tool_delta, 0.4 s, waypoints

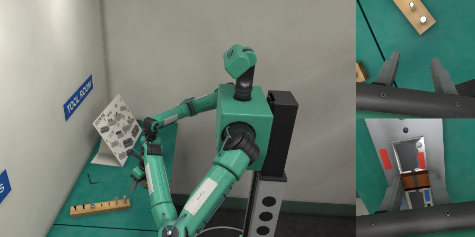R -129 1028 1487, 0 100 1, -100 0 6, 39. L -157 918 1090, -32 94 8, 57 13 81, 49. Base. Camera 1071, 1 46 89, 100 -3 0

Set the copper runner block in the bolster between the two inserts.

R500500490501500500515 L521490494502500489500 B500500500
